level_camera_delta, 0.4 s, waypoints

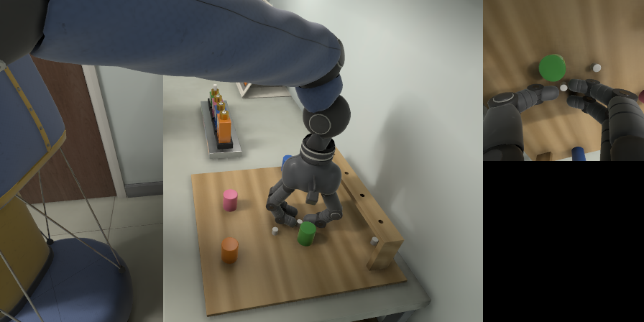R 155 517 452, 0 100 -1, -97 0 23, 13, tips 0 -19 158, 15 17 160, -15 17 160. Base. Camera 531, 3 62 78, 100 -5 0

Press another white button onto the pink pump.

R501500498501500501487t500507500i500492500m500492500 B500500500
